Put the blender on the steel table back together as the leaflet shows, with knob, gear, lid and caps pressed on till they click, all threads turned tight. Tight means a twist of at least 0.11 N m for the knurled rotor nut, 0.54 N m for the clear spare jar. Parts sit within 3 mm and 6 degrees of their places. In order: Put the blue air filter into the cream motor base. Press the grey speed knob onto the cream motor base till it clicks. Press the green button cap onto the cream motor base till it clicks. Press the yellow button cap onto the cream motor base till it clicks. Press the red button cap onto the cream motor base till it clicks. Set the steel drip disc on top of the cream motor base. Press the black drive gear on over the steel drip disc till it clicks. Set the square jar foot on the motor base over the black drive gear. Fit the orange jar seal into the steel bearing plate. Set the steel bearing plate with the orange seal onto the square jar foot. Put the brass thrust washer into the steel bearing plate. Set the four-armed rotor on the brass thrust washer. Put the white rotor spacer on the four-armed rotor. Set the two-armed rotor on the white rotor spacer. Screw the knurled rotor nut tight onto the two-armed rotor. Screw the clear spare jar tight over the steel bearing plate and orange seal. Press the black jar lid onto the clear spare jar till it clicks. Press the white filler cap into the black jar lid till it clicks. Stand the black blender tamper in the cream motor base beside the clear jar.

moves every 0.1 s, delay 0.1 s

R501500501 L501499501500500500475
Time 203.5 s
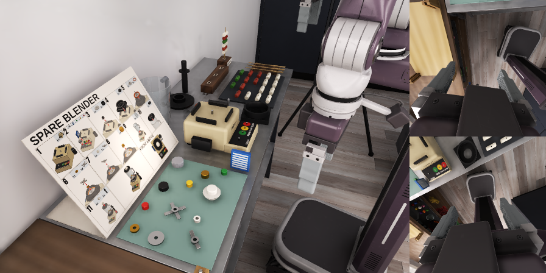C536 R581570490501600500556500583094e628463497 L550594350500600500556500583094e574480384

R504500505500501500500 L501496501
R510499511500503500500 L500492501
R518499520500507500500 L500492501
R527500529500511500500 L501495501
R534500535500515500500
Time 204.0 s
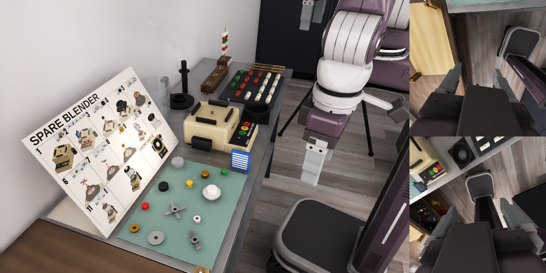C536 R586570496501600500562500578094e632462499 L549592350500600500556500583069e574479385

R537499538500518500500
R538499540501521500500
R538500541501524499500
R538500541501526499500
R538500541501528499500
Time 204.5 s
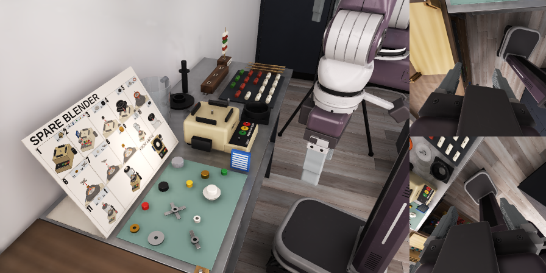C536 R606570517500600499587501549094e646459503 L550591350500600500556500583069e574479385

R539500541501530499500
R539500542501532499500
R539500542501532499500
R539500541501532498500
R539500541501531498500
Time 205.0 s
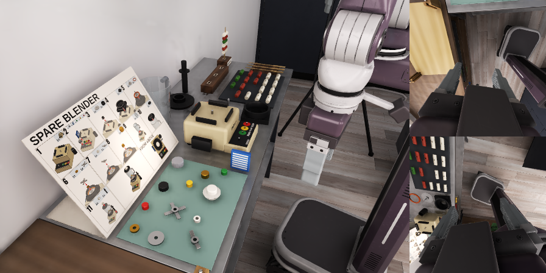C536 R626570538499600498600501494094e653458504 L550591350500600500556500583069e574479385

R539500542502529499500
R539500542502526499500
R539500541501524498500
R539500541500522498500
R539500541501519498500
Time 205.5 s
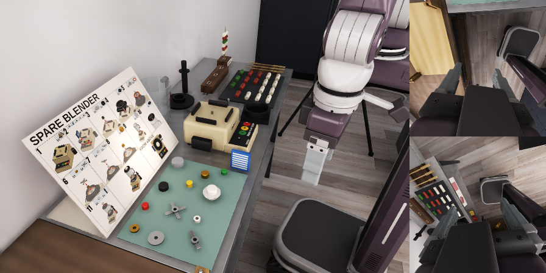C536 R646570560499600499584501446094e653459514 L550591350500600500556500583069e574479385

R537500539501516499500
R535500536501514499500
R528500530501510498500
R519500521501506498500
R511500512501504499500
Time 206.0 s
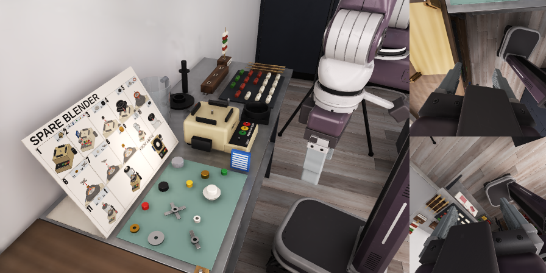C536 R663570578499600500568500427094e658463529 L550591350500600500556500583069e574479385

hold
hold
hold
B501504503
B504514510
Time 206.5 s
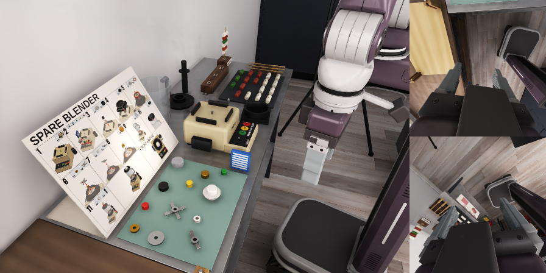C536 R665570580500600500566500425094e659464531 L550591350500600500556500583069e574479385

B509528520
B512540529
B514549536
B516555540
B516557541
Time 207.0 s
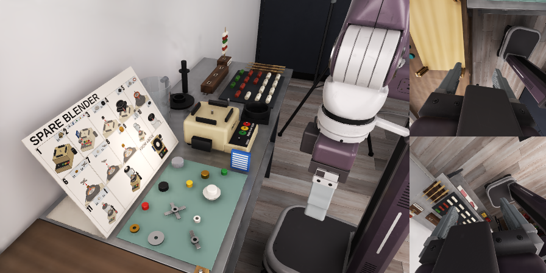C536 R636570568500600500573500432094e639464520 L545592328500600500547500588069e567480368

B515555539
B514548535
B512539529
B508527520
R503501504 B504513510
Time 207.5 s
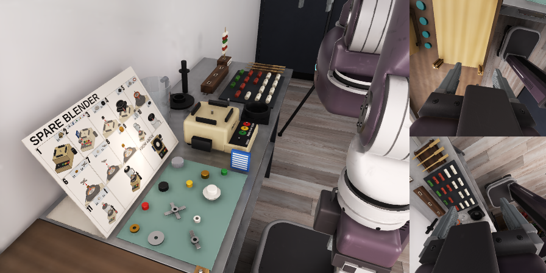C536 R600569548500600501582500442094e608464501 L541592298500600500536500593069e558479340

hold
hold
hold
hold
L498502497
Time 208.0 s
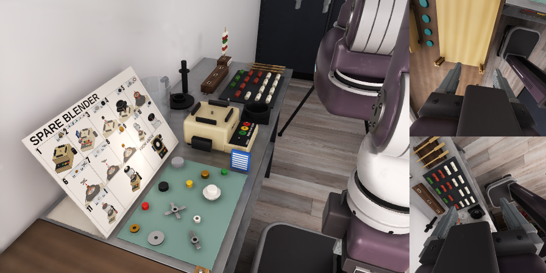C536 R599570548500600500582500443094e605464499 L542591297500600499535501594069e558479337

hold
hold
hold
hold
L499502508500501500500
